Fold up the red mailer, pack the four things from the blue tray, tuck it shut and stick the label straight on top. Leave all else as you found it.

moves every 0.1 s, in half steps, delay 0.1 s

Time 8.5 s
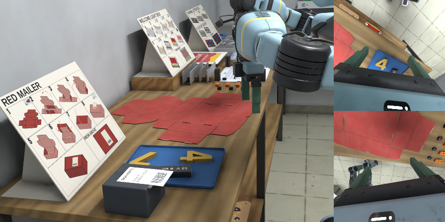C519 R563593652500600500494500600110e629567680 L549599536500600500507500400110e562554461

hold
B500499499
B501495496
B502490492
B502486488
B503481484
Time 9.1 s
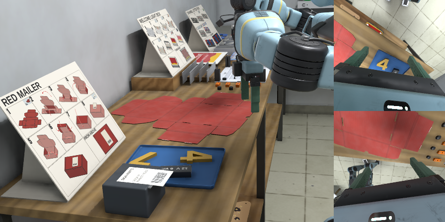C519 R564593656500600500496500600110e631567685 L549599540500600500505500400110e559554467

B504477481
B504473478
B504470475
B505467473
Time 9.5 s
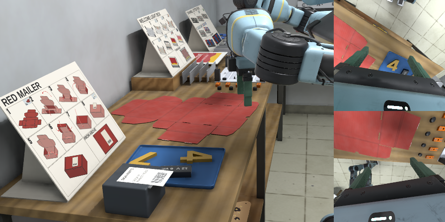C519 R569593672500600500502500600110e639567697 L547599557500600500499500400110e553554484

B505465471
B505464469
B505463468
B506462468
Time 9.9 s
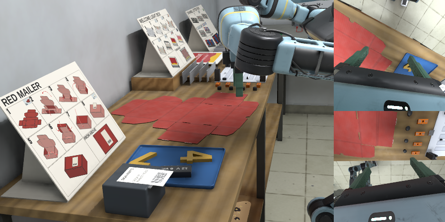C519 R579593694500600500511500599110e651567714 L547599583500600500490500400110e546554510

B506462469
B505463470
B505465471
B505467472
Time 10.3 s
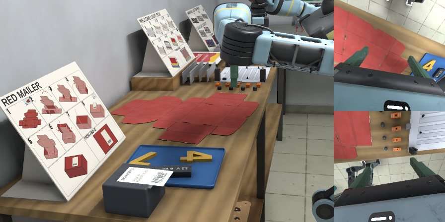C519 R591593717500600500520500598110e664567730 L549599609500600500481500402110e541554536

B504470475
B504473478
B504477480
B503481483
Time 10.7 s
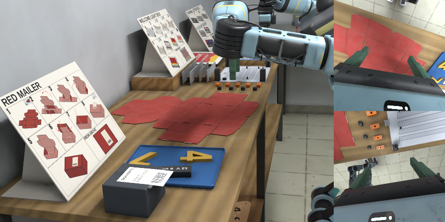C519 R603593734500600500527500596110e675567740 L552599629499600500474500404110e539554556

B502485488
B502490492
B501495495
hold
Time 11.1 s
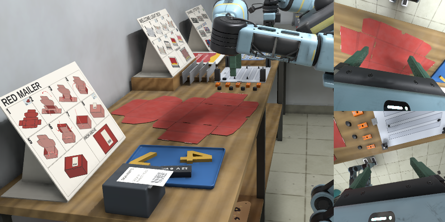C519 R608593742500600500531500595110e680567745 L554599639499600500470500404110e539554564

hold
hold
hold
hold
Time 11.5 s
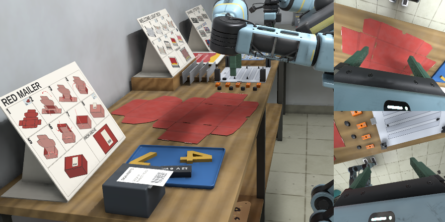C519 R608593741500600500531500595110e680567744 L554599638499600500470500405110e539554564

R459516478500502502460 L461510476500502502460
R419530457500504504460 L420520451502504504460
R399536445501504506460 L400526437502504504460
R399536447503504506460 L401524439503506506460
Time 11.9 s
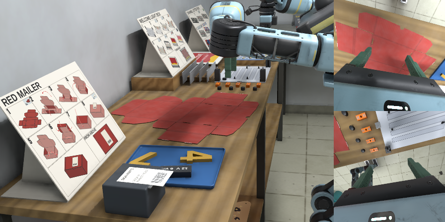C519 R597597736498600501533500595083e668567747 L543602632498600501469500405080e536557554

R404536450503504506460 L405522442503506506460e495514434
R404536450501506506460 L407522442503504506460
R404536448501506506460e419454493 L405522440501504506460e496508466
R404536448503504506467 L403524441501504508470
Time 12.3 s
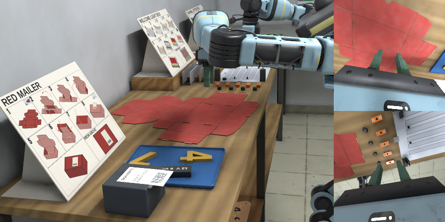C519 R576605725495600502536500593026e649566747 L523607619494600503465501406023e535561541

R395540447503506508500 L405524440503504508500
R397542447501504506500 L405528440503506506500
R402536451501504506500 L405524442503506506500
R404536450501504508500e407492464 L405522442503504506500
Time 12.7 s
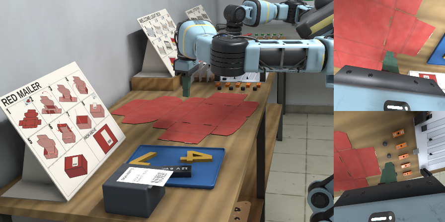C519 R555613714491599504539499592000e628562742 L502612606490599504461500408000e536565532

R406540450501504508500 L407528442503504506500
R412548454503504508500 L413540445503504506500
R436574467503506506500 L437566463503506508500e499526492
R464590484501506506500e466522480 L466584480
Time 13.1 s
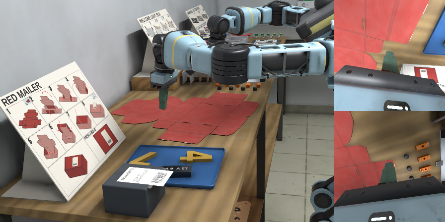C519 R535622704486599507542499591000e611564734 L483620595487599507458501409000e536570529

R487562495e489508493 L487560493500502504500
R498518500
hold
hold
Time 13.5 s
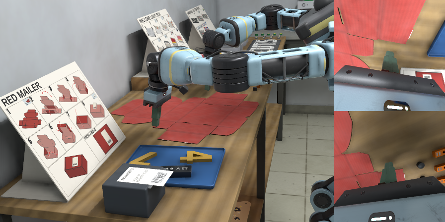C519 R532633703485599507544500590000e609565733 L480630593485599508456500410000e536573529

R502516502 L504522498
R504532502 L508542495
R504538502 L506546495
R502530500 L502532500
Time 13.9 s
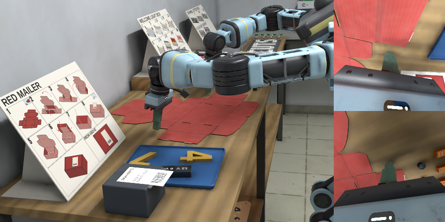C519 R533637703485599507544500590000e609567733 L481635592485599507457500410000e537576528

R502520500 L502518502
L500510502
hold
hold
R508514497 L506508499
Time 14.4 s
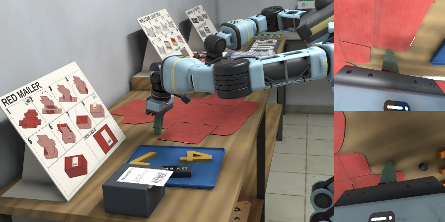C519 R533638703484598508544500590000e609567733 L481637592484598508457500410000e537577528

R515508494 L515506494
R527506489500496498500 L539506486500498498500
R534506484500494498500 L560506475500494498500
R538506484500492496500 L567506470500492498500e516492446
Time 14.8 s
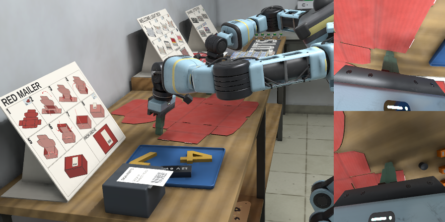C519 R535638702483598508542500591000e611566734 L485637591483598508458500409000e538577521

R534506484500492496500e513486507 L565506471498492496500e515492454
R533506486498492498500e513482507 L567506472497492494500
R535506486498492498500e515492508 L567504472500490496500
R537506486500490496500 L567504470500490498500
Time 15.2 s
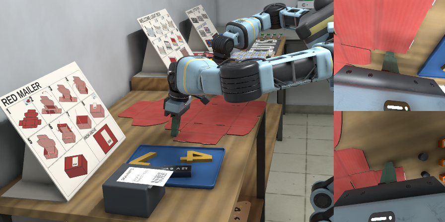C519 R541638699482598507537500593000e615563736 L498637585483598507463500407000e542575511

R536506484500490496500 L567504472500492498500
R535506486500492498500 L565504473500492498500
R531500486500492498500 L560500475500492498500
R517476492 L532476484
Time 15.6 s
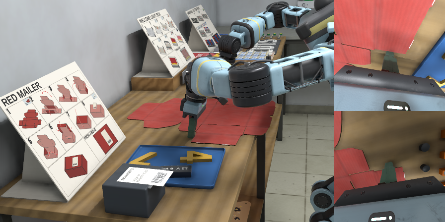C519 R548638696483598506531500595000e618563738 L512637579482598506470500405000e546576502

R498452500 L504452498
R492460503 L492458503
hold
L498498500
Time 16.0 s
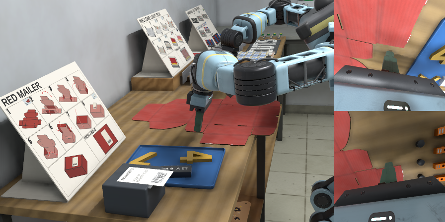C519 R549631696483598505529500596000e618559738 L514631578484598506471501404000e547573502

hold
hold
hold
R498496500 L500496500
R498486500e499466494 L498486500e502502502
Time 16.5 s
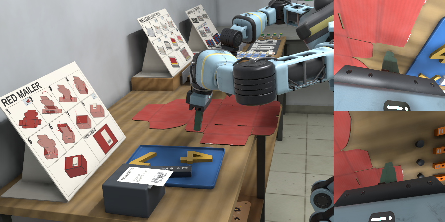C519 R549631696484599505529500596000e618559738 L514630578484599506471500404000e546573502

R500472500e497434488 L498472500500500502500e504504502
R500458498e498418484 L500460500e506496503
R500452500500500500500e500414482 L500452500e506488503
R498442500e502414482 L498442500e505482506
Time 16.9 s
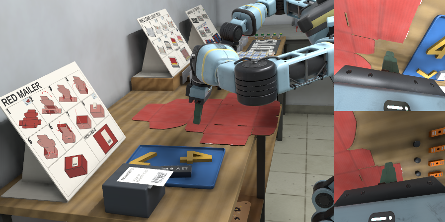C519 R548622696483598505529500596000e618543735 L513621578483598506471500404000e548572502

R500454500e502432486 L500454500e505482506
R500462500e503444490 L500462500500500502500e506478503
R500462500500500500500e501444488 L500462502e506474503
R500460500e503444488 L500460500e507472505
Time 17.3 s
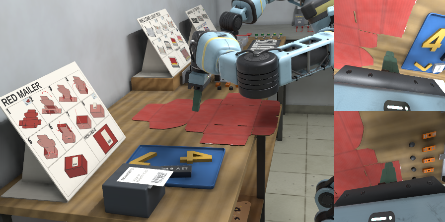C519 R548612696483598505529500596000e618529732 L513612578482598506471500404000e549567503

R500458500500500502500e503444488 L500460500e509472505
R500458498e502440486 L500458500e511468505
R500456500e502436482 L500454500e511464507
R500456500e502438482 L500454500e513464507
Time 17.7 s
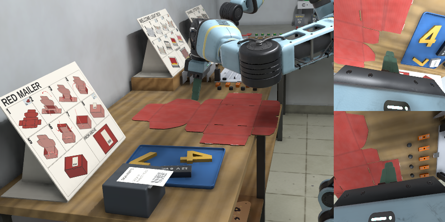C519 R548603696482598506529500596000e619516728 L513602578482598506471500404000e551560504

R502456500e504440479 L500456500e515464506
R502460500e503442477 L500460500e517466508
R500466500e501448476 L500466500e519470510
R500476500500500498500e499456474 L502476500e521474512
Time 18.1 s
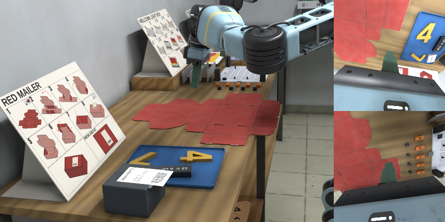C519 R548593696482598506529500596000e619504724 L513592578482598506471500404000e554553506

R502490500e498472478 L502492500500500498500e519490512
R502506500500500496500e495490489 L502506500e511510511
L502510500498500498500
R500500500
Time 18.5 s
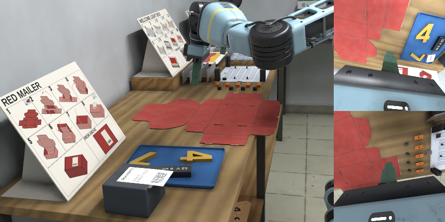C519 R549594696485599505529500596000e618501720 L514594578484599505471500404000e557553508

L498490500
hold
R501498512504498502536 L502500504500500500540
R502500570529482507500e521516524 L511510523500500498500
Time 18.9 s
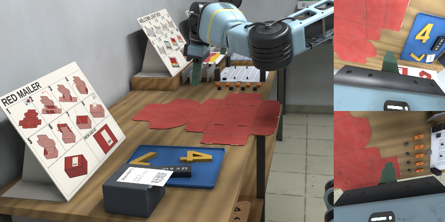C519 R549593697484598506528499596000e619500721 L514593578483598505471500404003e557553508

R503500633555464510500e536518536 L521520546
R506490662570454510500e545516539 L529526559500500498500
R508474664575450508500e548506535 L531526559500500496500
R511458654577446505500 L528528555
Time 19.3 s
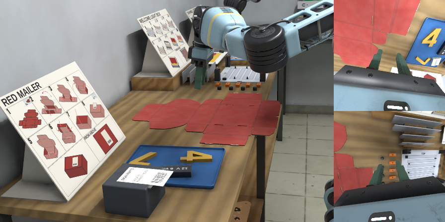C519 R550591728471585543500455589036e628504729 L519598589486599504471500404040e555557516

R514448639577442501500 L526526553500500496500
R521448618572442496500 L526526551
R526450602567444490500 L526524551500500498500
R536452585565442487500e575482522 L526526551500498498500
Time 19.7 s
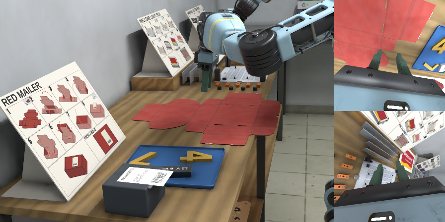C519 R555581754449557565467418547036e641501734 L525604601488599504471500404040e554561526

R546456569565438485500e589486522 L526528553500498496500
R559468546560438481500 L525532547500500496500
R569486526552442480500 L521536540
R575506508544444479500e610510512 L517544530500500498500
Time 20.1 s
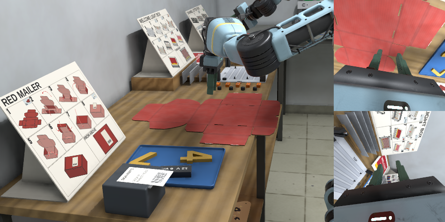C519 R568574765429539558446417489036e663500739 L530612611490599503471500404040e556564535

R579514489536450482500e599502501 L510540521500500498500
R584526474528456483500e584500495 L505540511500500498500
R587532464523456485500e573494490 L503540510
R595552447517458486500e557494490 L504556504500500498500
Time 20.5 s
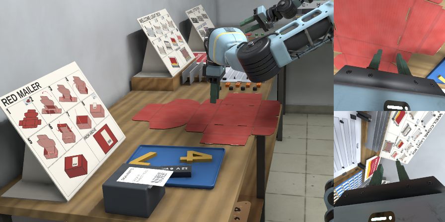C519 R586579760416539539446431452036e682499737 L532620614492600503471500404040e557568538

R601566428511460489500e541498491 L504560502500500496500
R592566409504464496500e528510497 L498532500
R578570393494468501500e515530508
R557568377485474508500e508558517 L498498500
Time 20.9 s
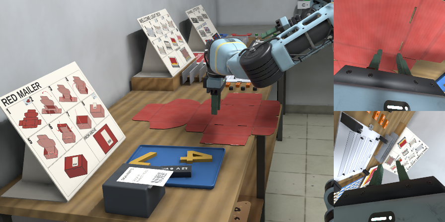C519 R605594741411542516458435436036e688502737 L532629614494600503471501404040e558572539

R534564369479480512500
R509562362472488515500
R484550361466494516500
R464542361461498512500
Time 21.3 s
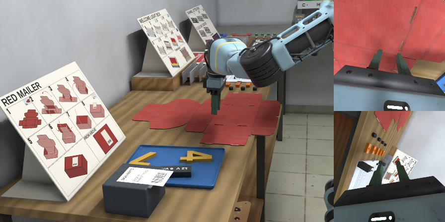C519 R608608712406534499472420447036e691525741 L532628614493600503471501404040e559571539

R448536363457500511500
R438528364454502505500
R433522367454502499500
R430518365453500495500e471640453
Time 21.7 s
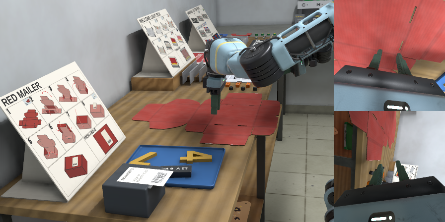C519 R595615682404527491475406477036e691559735 L532628614493600503471501404040e559571539

R432514363452496489500
R436510360454492483500
R453510370458492485500e436588447
R499520416478494500500e481556456
